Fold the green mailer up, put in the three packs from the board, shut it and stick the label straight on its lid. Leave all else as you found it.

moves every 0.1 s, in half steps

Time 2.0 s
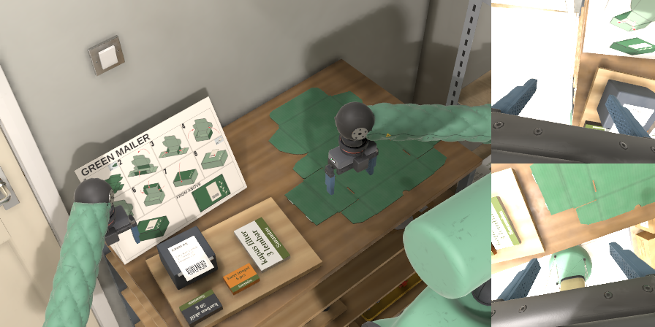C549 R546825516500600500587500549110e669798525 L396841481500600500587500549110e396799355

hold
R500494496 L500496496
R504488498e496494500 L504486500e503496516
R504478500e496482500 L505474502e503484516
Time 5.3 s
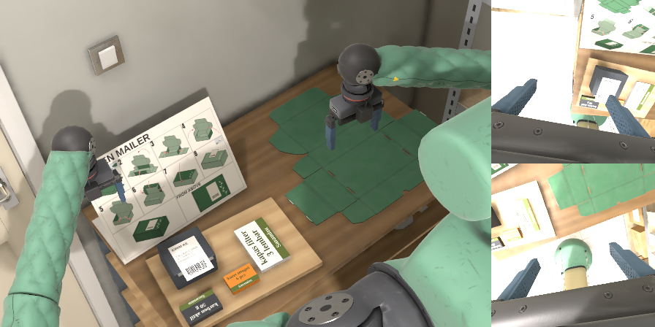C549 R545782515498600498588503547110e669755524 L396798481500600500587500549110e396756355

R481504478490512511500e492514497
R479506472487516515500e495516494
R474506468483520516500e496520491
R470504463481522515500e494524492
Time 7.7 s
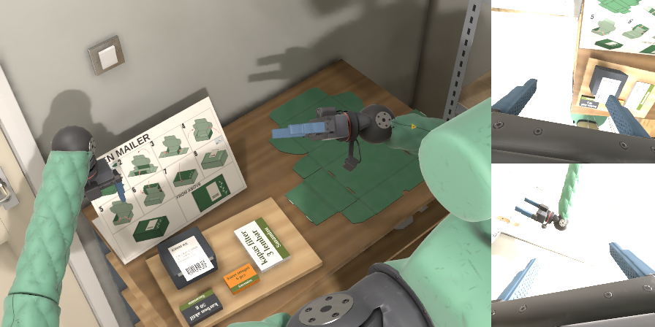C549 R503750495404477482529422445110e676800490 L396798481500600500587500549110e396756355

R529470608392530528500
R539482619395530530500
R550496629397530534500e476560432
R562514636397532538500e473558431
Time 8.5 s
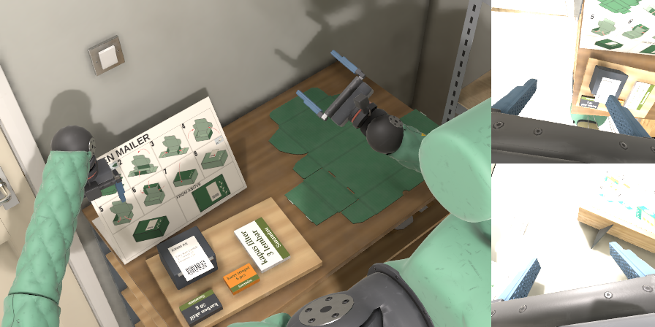C549 R527758546435473571572449546110e671821462 L396798481500600500587500549110e396756355

R597618583409538542500e463546429
R597628559415538539500e464540431
R594636538418540537500e465536433
R594644519420540537500e466532434
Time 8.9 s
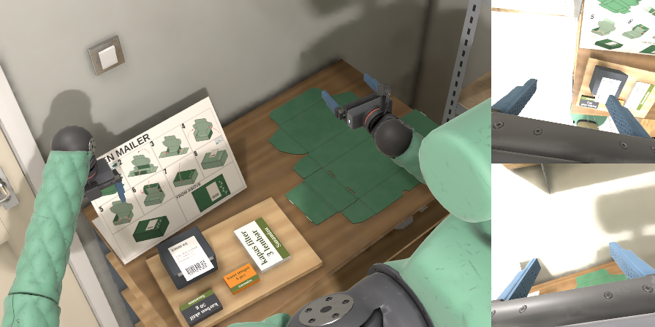C549 R545781559458505591591497542110e666829446 L396798481500600500587500549110e396756355

R587642498423540533500e466528436
R581638480428538531500e468524440
R578636464429538528500e470522439
R572626452434538524500e472520444
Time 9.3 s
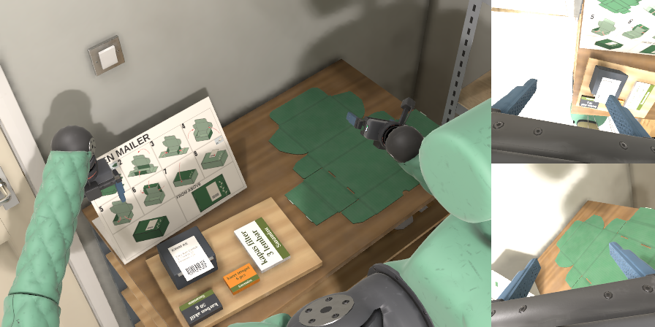C549 R564815557478551583593538501110e662834431 L396798481500600500587500549110e396756355

R564614442437536522500e472516449
R559606436440534518500e473514451
R552592432446532516500e476512456
R545580431451528514500e477510460
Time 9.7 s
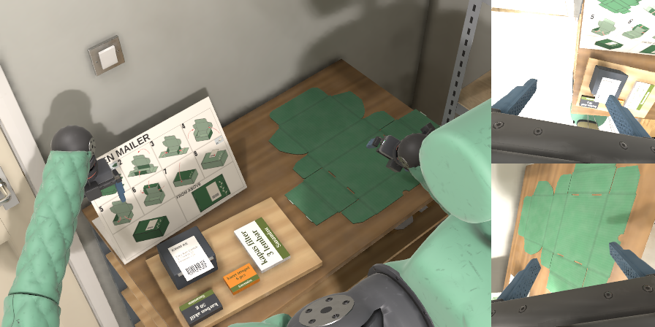C549 R576837544486579559581543461110e659837418 L396797481500600500587500549110e396756355

R543572430454526510500e481508463
R537558432459524508500e481506469
R533548437464522508500e483506473
R529540443468518506500e485504476
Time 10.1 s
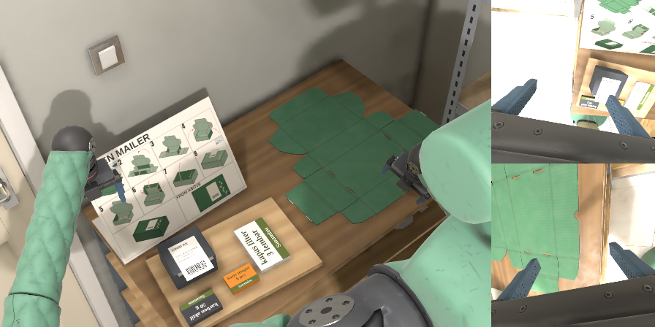C549 R584851529488593535569533436110e656838409 L396798481500600500587500549110e396756356

R523532450471516504500e485502482
R520526458477514504500e487502486
R515520465482510504500e489504490
R513512474486506502500e492504497
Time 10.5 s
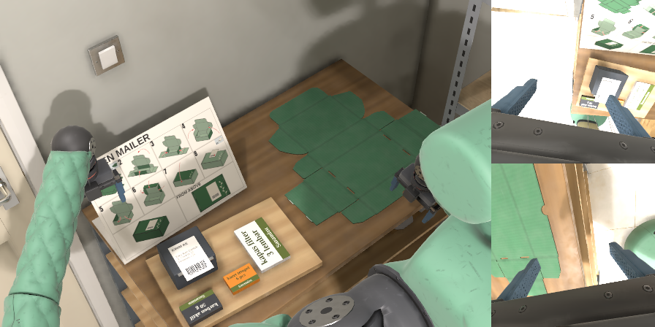C549 R587857520488597520561523424110e655838404 L396798481500600500587500549110e396756356

R510506482489504501500
R507502490
R503500497
hold
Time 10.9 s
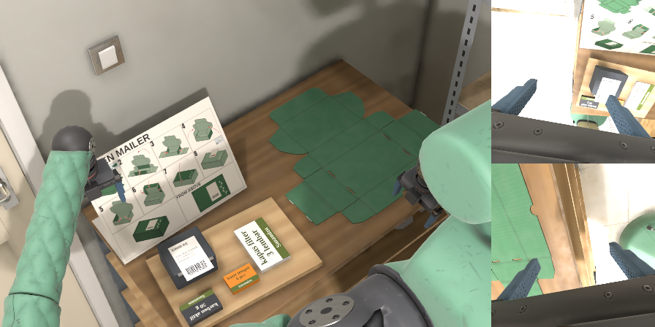C549 R588858518488598516560520422110e655839403 L396798481500600500587500549110e396756356

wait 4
R503496497
hold
hold
hold
B501499501
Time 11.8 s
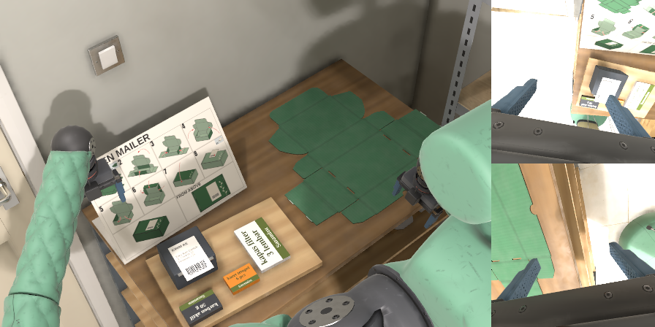C549 R588858517488598516560520422110e655839402 L396798481500600500587500549110e396756356

B507494501
B515486500
B522478499
B527472499
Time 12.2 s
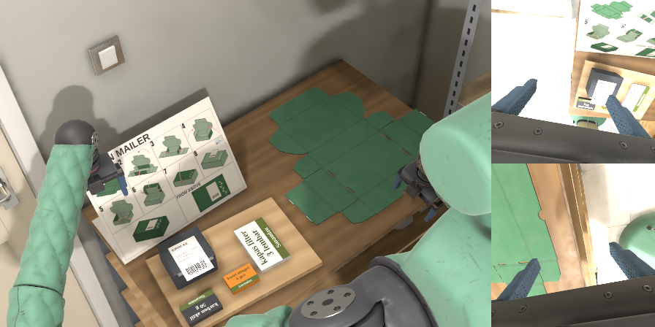C549 R590858524488598516560520422110e656839411 L398798488500600500587500549110e398756364

R504502505 B533466499
B535465499
B534466499
B532467499
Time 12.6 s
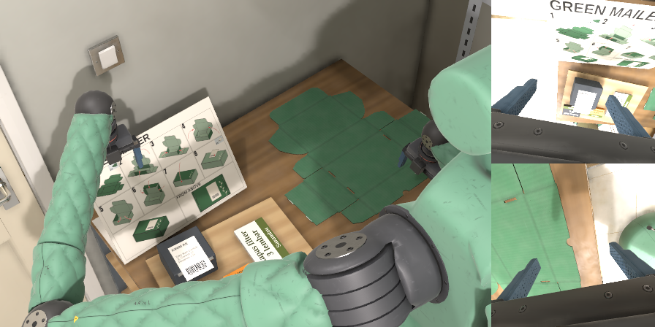C549 R597859545488598515560519422110e662839429 L404798510500600500587500549110e403756383

B527472499
B522478499
B514486499
hold
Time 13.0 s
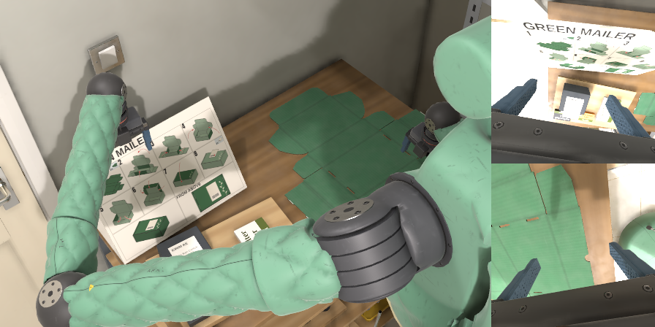C549 R601858557488598515559519422110e666839441 L408798522500600500587500549110e407756395

hold
hold
hold
hold
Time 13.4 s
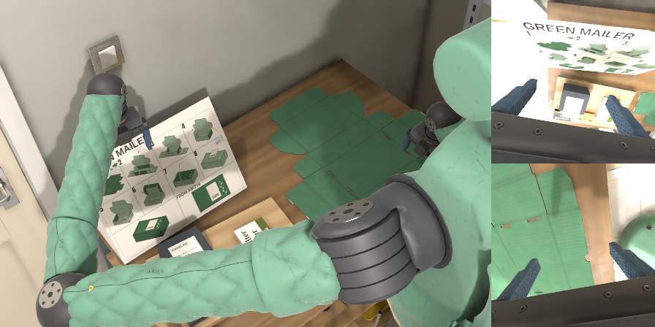C549 R600857556488598516559520422110e666839442 L408797521500600500587500549110e407756396

hold
hold
hold
hold
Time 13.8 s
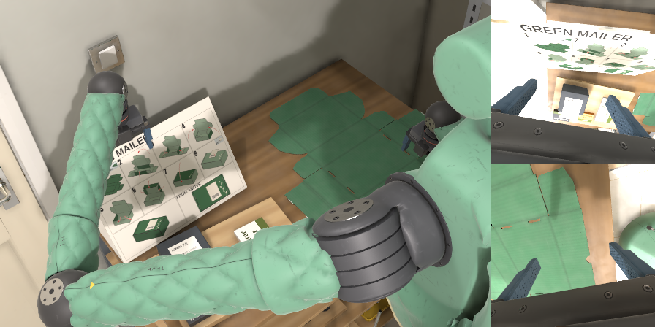C549 R601858558488598516559519422110e666839442 L408798523500600500587500548110e407756397

hold
R503502501497500499460 L509498500500500500460
R499528512488500492500 L543512518503498497460
R495550522480500485500 L581526533506498493460
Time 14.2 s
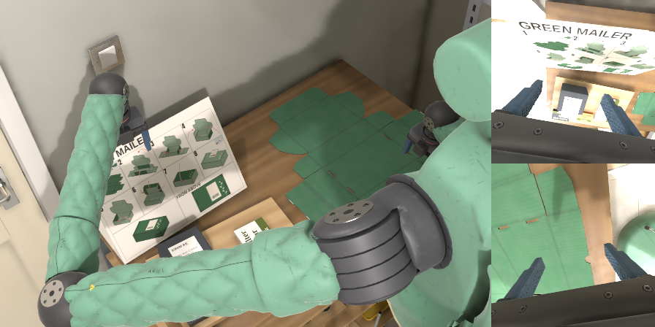C549 R600860558490599512560515421085e665839445 L411798523501600501587499549082e408757398

R496538520483500488500 L600532540507498490460
R502512508 L600530540507498490460
L603530537507498490460
L602530535507498490464
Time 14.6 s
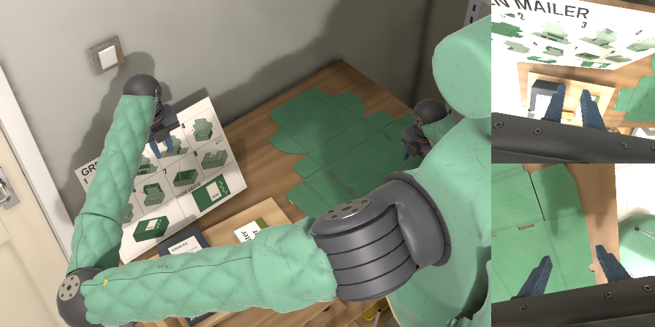C549 R600866561496600505560506420070e662839450 L432806532508600505586490550017e413766404

L600530536508498490500e529540544
L599532538508498490500
L598532541507496490500
L600532540507496490500
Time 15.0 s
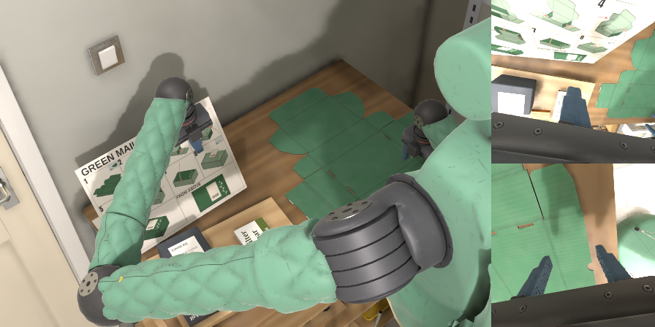C549 R599865560496600505560506421070e662839450 L453814540515598510584482551000e419775412

L599530538507498490500
L598530537507498490500
L601532538508498490500
L601534538508498490500
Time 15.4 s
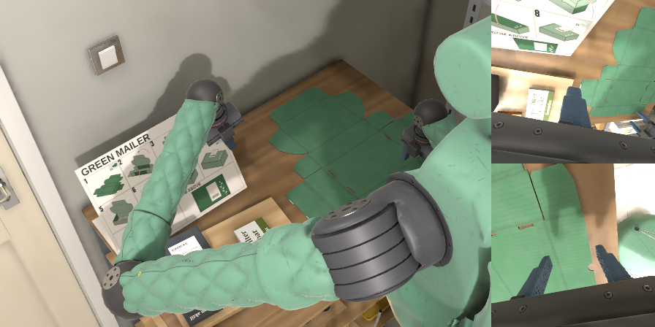C549 R600866560496600505560506421070e662839450 L474821548522596515581473552000e427784419

L600532540507498490500e547540545
L602532539507496490500e549538546
L599532538507496490500e551540540
L601532538508498490500
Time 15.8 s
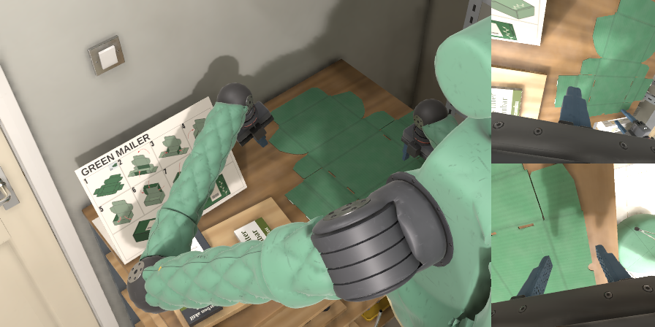C549 R600866560496600505560506421070e662839450 L495829556529594520578465552000e438793427

L596530537508498490500
L598532537507498490500
L598532537507498490500
L596530537508496490500
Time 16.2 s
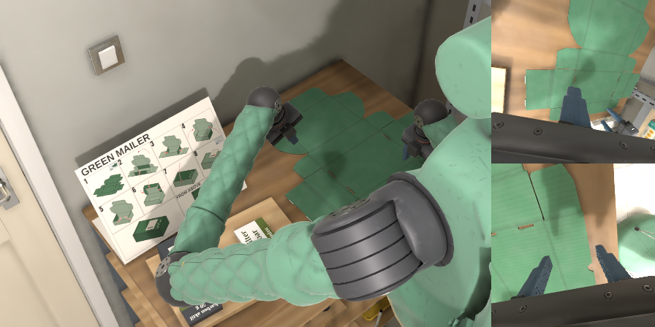C549 R600866560496600505560506421070e662839450 L515836565535590525574457551000e450801434

L598532537508496490500
L595532536507498492500e561528538
L601532538507498490500e565526541
L596532537508496490500
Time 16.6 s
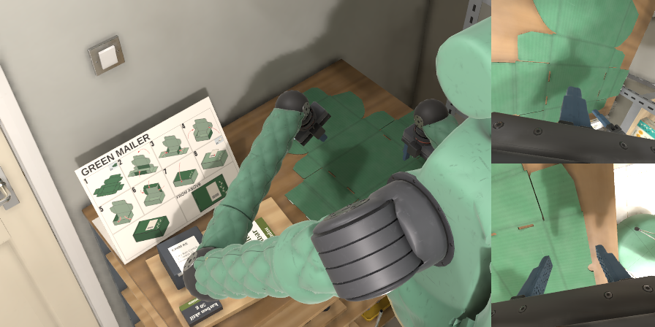C549 R600866561496600505560506421070e662839450 L536843573541586530570449550000e463808441

L598532537508498490500
L595536536507498490500
L579548532506498493500
L559568528505498496500
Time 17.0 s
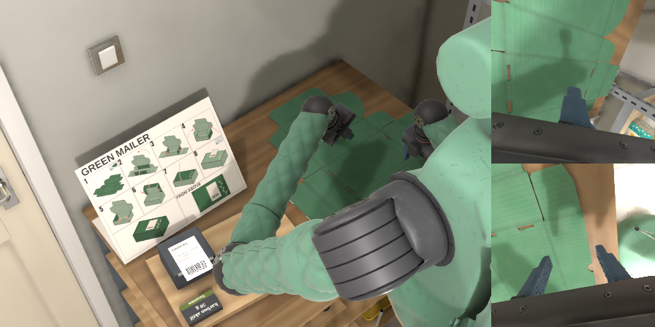C549 R600866561496600505560506421070e662839450 L556852581546582534565442549000e479814447

L542584525
L532586523e550508523
L518556511
L505520502
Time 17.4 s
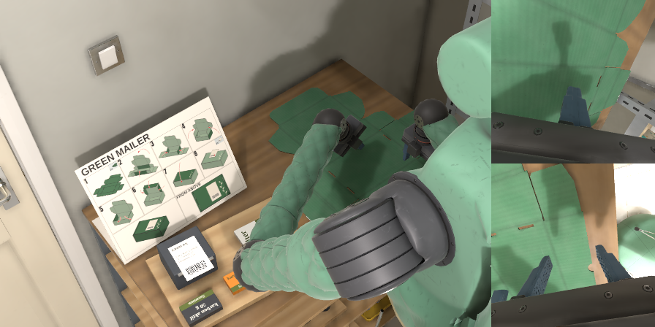C549 R600866561496600505560506421070e662839450 L564869586547581535565441549000e488816450

hold
hold
hold
hold
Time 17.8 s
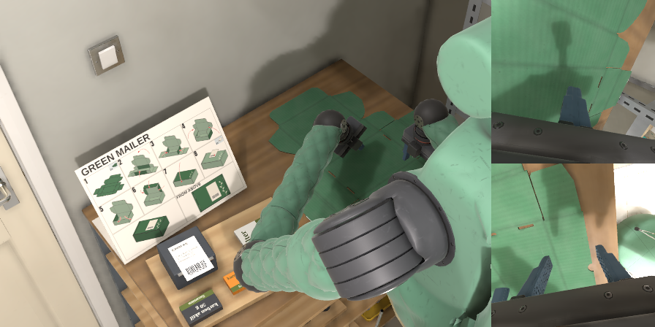C549 R600866560496600505560506421070e662839450 L564869586547581535565441549000e488817450

L499496498
L498494496
hold
hold
hold
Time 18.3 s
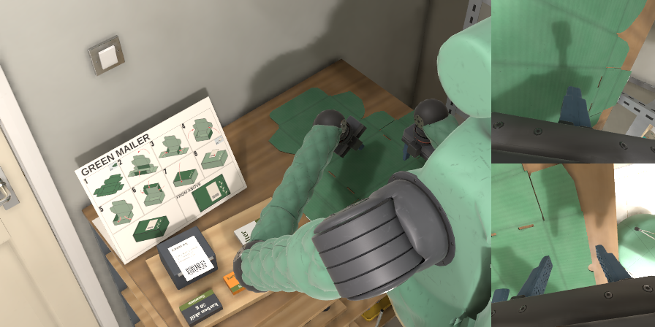C549 R600866561496600505560506421070e662839450 L564869586547581535565441549000e488817450

R501504497 L501516497
R501512497 L504536498
R501516497 L505536498
R501516497 L501524497
